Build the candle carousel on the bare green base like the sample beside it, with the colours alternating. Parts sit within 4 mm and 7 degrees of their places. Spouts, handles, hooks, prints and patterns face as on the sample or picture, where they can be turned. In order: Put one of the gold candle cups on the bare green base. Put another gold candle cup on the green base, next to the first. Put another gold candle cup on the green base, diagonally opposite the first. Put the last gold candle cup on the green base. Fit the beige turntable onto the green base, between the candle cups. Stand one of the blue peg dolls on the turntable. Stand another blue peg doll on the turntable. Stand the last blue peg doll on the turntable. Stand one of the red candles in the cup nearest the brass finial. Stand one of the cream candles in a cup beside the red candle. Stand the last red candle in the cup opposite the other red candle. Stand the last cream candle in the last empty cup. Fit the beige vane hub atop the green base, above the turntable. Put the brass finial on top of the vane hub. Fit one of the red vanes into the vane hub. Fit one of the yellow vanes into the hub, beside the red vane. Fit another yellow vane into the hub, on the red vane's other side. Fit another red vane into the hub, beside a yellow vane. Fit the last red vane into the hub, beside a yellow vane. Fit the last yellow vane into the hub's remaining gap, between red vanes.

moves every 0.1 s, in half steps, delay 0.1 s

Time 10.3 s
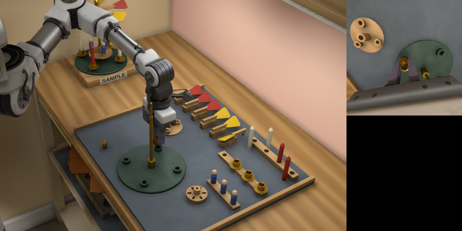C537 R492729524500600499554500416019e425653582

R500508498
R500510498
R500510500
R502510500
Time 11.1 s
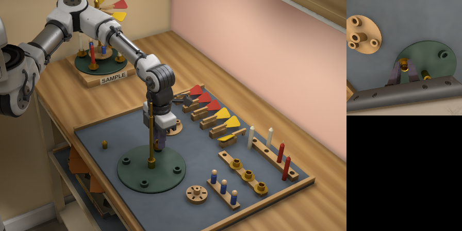C537 R492733524499600499554500416019e427655582

hold
hold
R500502500
R500500500500500500511
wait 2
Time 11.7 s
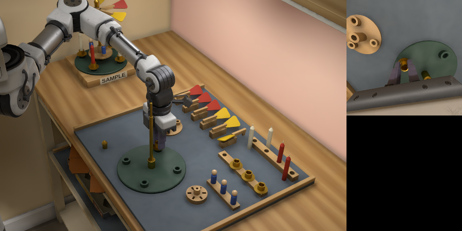C537 R492734524499600500554500416020e427655582

hold
R500498500
R500484500
R504468502e498480496
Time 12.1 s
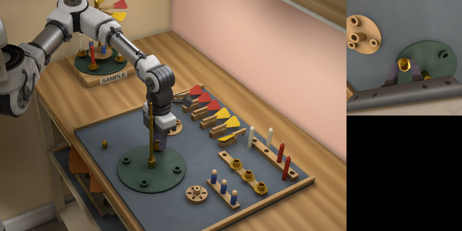C537 R492733524499600500554500416030e427655582

R526460504500502500500e511478491
R553460507500504500500e529486485
R577476511500504500500e546498480
R593492512500504500500e560510475
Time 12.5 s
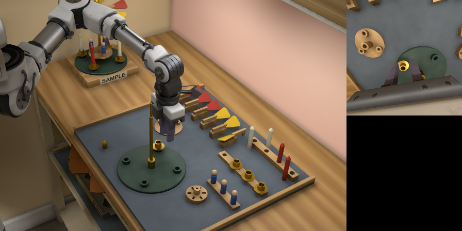C537 R502725526499600500552500415030e432652579

R599500505500504500500e569514468
R600500497500504498503e573514461
R597500481500506498500e574516455
R593502467502506498500e574516449
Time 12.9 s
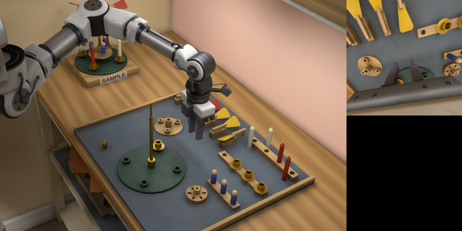C537 R521725526499600499550500413030e444654574

R588502452502504498500e577512439
R581502440500504498500e572512435
R575502437500504498500e568512432
R569504440502504498500
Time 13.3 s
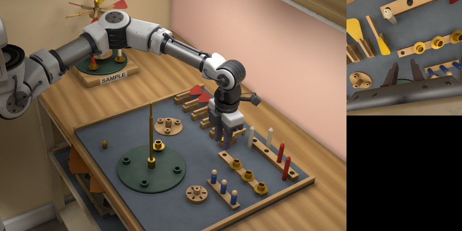C537 R540725515499600499547500412033e460657561

R546516458
R522526480500502498500
R508522495
R502512498
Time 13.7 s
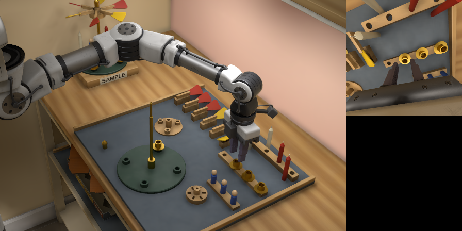C537 R548728508500600500545500411033e470661550

hold
hold
R500500502
hold
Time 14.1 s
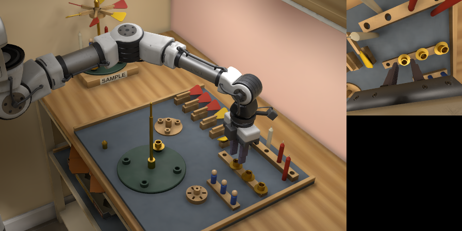C537 R548729507500600500545500411033e470662550

hold
hold
R500516500
R500530500502500502500
R500530500
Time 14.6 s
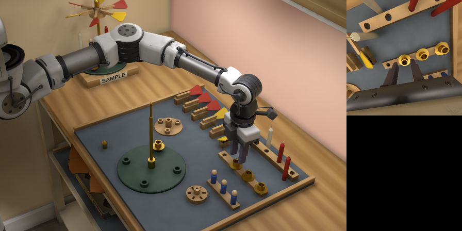C537 R548730508500600500545500411033e470663550

R500522498500500500500
R500512498
R500504500
hold
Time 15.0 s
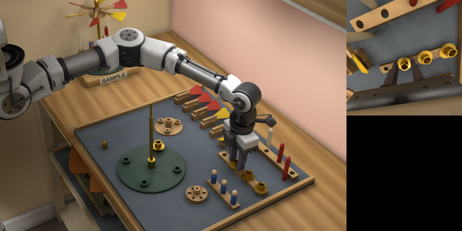C537 R548736507500600500545500411033e471665550

R500500500500500500468
Re498492500
hold
hold
R500500500
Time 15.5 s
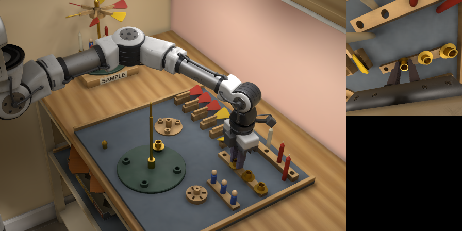C537 R548736508500600500545501411020e471664550

hold
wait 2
R500482500
R496466498
R474456496500498500500
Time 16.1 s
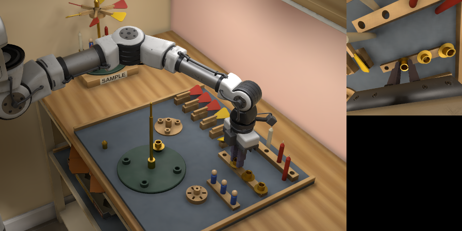C537 R548733507500600500545500411020e471664550

R447456493500496500500
R421470491500496500500e458466546
R405486489500494502500e452470548
R398496485498492502500e452478547
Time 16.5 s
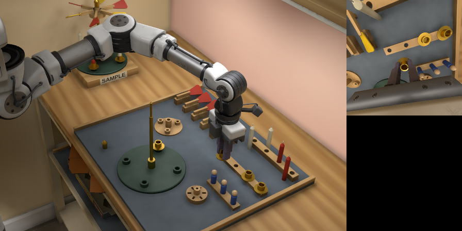C537 R532725505500600501548500412020e462656559

R396496485498492502500e450480545
R398496485498494502500e453482538
R404498487500494502500e457482532
R433512490
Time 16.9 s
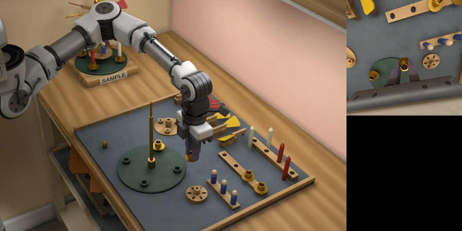C537 R513725502500600500552500415020e454653566

R465524495500498502500
R486524497498498502500
R496514498
hold
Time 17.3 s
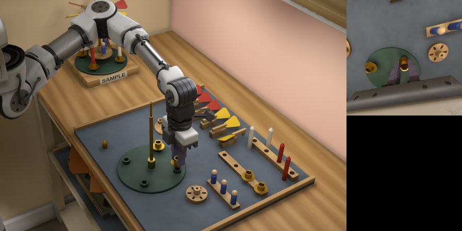C537 R506729501499600500554500416020e450653569

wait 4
R500502502
R500506502500500498500
R500508502
R500510502
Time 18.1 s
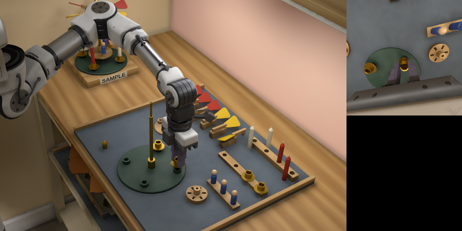C537 R506729501500600500554500416020e450654569

R500510500
R500508500
R500508500
R500510500
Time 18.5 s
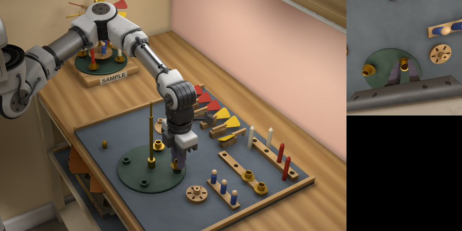C537 R506731502500600499554500416020e450655570

R500510500
R502510500
R500508500
R500504500
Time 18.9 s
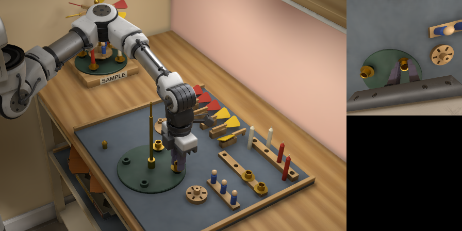C537 R506734502500600499554500416020e450656570

hold
hold
R500502500
R500500500500500500510
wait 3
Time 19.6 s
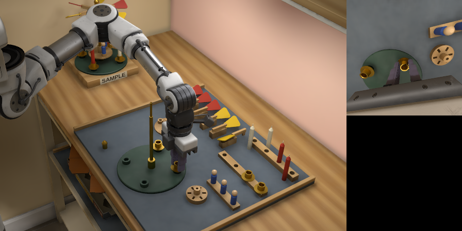C537 R506734502500600500554500416029e450656570

R500498500
R500484500
R504468500e498478496
R526460504502498498500
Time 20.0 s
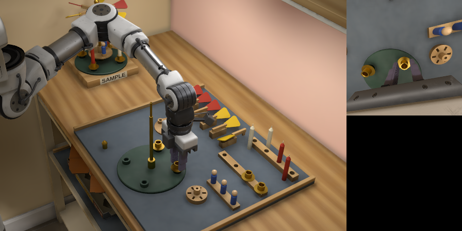C537 R506730502500600500554500416030e450654569

R555460507503496494500
R579476511505494491500
R595492511507494491500e541498464
R603498505507494491500e548500455
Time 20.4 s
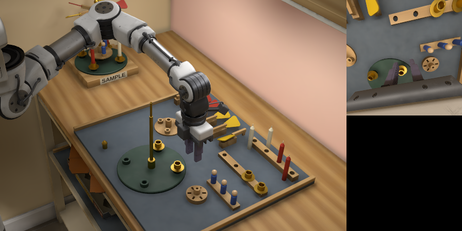C537 R519725503504600503557500418030e453653566

R602500495507492489503e552506449
R599500481507492487500e555508441
R595500467509492489500e556508431
R588500452509492489500e557508421
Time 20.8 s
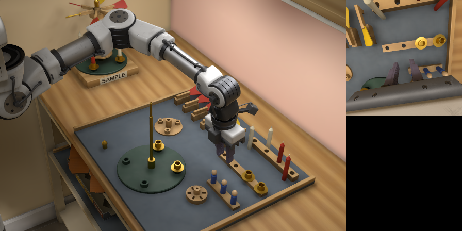C537 R541724501511599508561500421031e465653555

R581500440509492489500e555510415
R577500437507494489500e550510411
R569502440507494489500
R547516460
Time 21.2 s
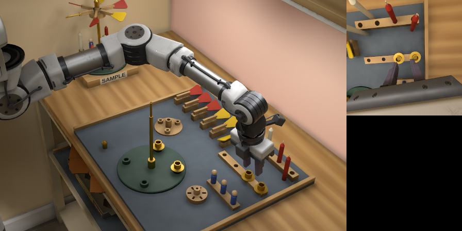C537 R559724489517597515565500424033e477656536

R522526478504498496500
R507522493
R502512498
hold
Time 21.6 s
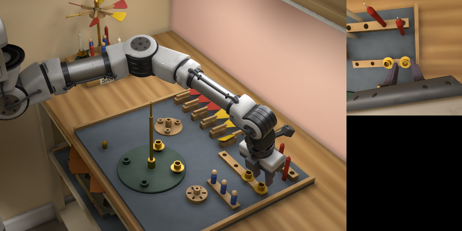C537 R564728485519597518567500425033e481659527

hold
hold
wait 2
R502514498498500500500
R502528498
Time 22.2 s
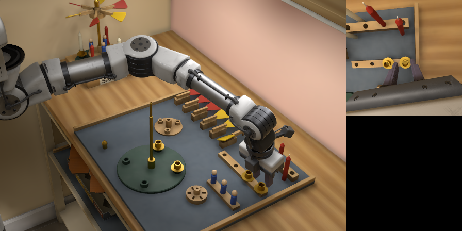C537 R564729485519596518566500425033e481659528

R500532500
R500524500
R500512500
hold
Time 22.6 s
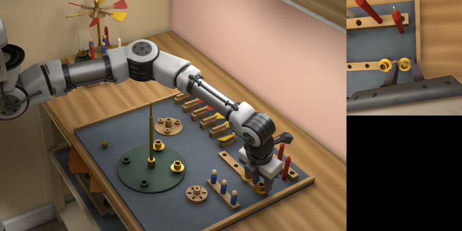C537 R564735485519597517566500425033e481663528

R500500500
R500500500500500500468
hold
hold
hold
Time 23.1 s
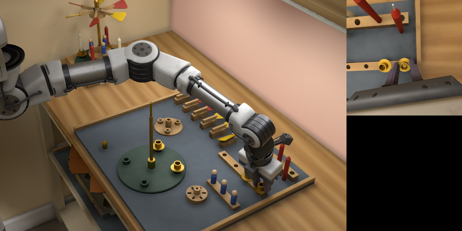C537 R564735485519597517566500425021e481663528

hold
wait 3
R500484500e500486498
R498464500e498476500
R490440499500498500500e493464507
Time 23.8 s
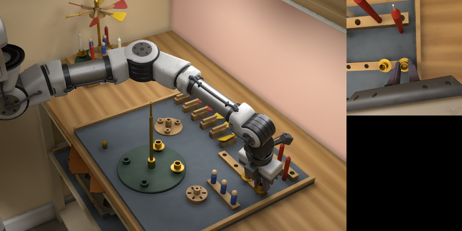C537 R564734485519597517566500425020e481662527

R478426502e487454515
R452434502500494500500
R424452503500490502500
R408476504500488502500
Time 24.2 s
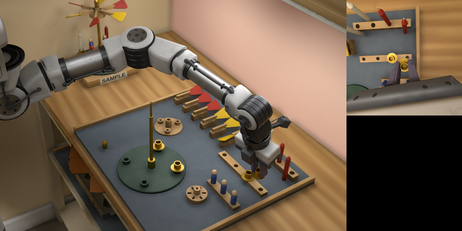C537 R558720485519597517568499427020e478653532

R400498505498486502500e466470551
R398510505498486502500e466474547
R396512505500486502500e468480543
R396512503500486502500e469484539
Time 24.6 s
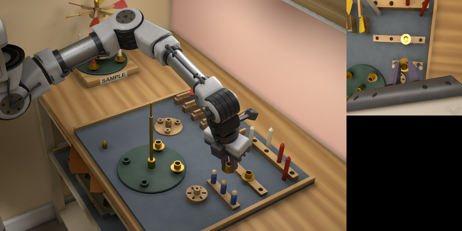C537 R537718486517597519575499434020e471646543

R396514503498486502500
R398514503498486502500e476518542
R398514503500486502500e478520540
R398514503500486502500e478506528
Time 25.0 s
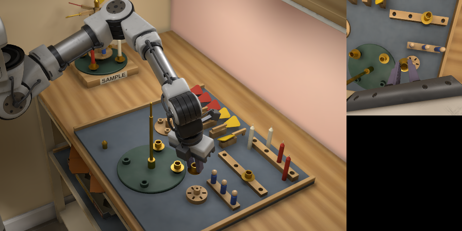C537 R515720487515597520581499442020e464645552

R396512503500486502500e476494524
R398510505500486502500e478496522
R408514504500488502500e482496520
R436524502498492502500e491504511
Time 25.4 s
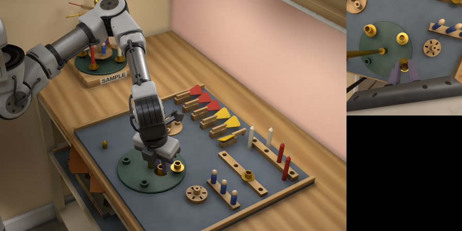C537 R492722487513597522587500450020e459645558

R468530501
R488524499500498502500
R498512498
R500504500
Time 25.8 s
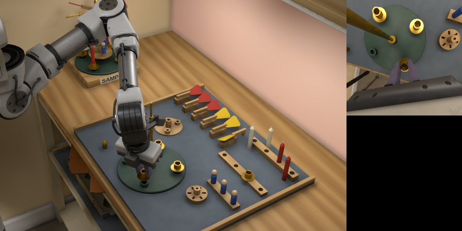C537 R483728488511597522589500454020e459647559

hold
hold
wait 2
R500502500
R500506502
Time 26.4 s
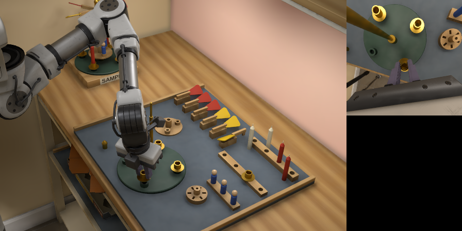C537 R483728488511597522589500454020e459647559

R500508502500500498500
R500510500
R500510500
R500510500
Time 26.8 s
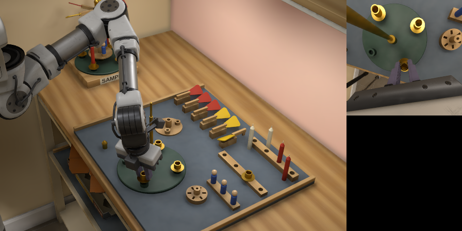C537 R483730488512597522589500454020e459648560

R500510500
R500510500
R500510500
R500508500
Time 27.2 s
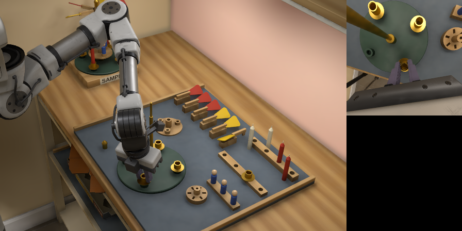C537 R483732488512597522589499454020e459649559

R500506500
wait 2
R500502500
R500500500500498500510
hold
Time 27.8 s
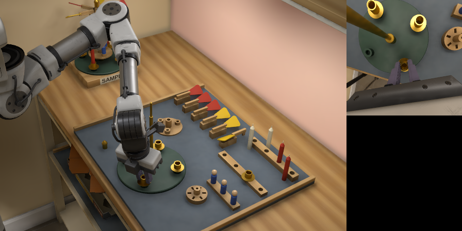C537 R483733488512597522589500454020e460650559

hold
hold
R500498500
R500482500
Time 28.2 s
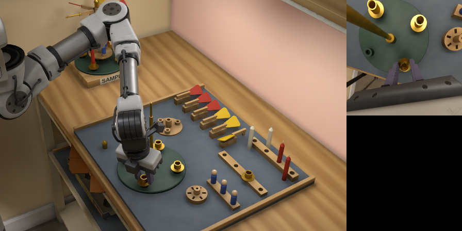C537 R483733488512597522589500455030e460650559

R502462502e488476503
R514440503496498502500e480468506
R530430503492496505500
R559446507488490505500
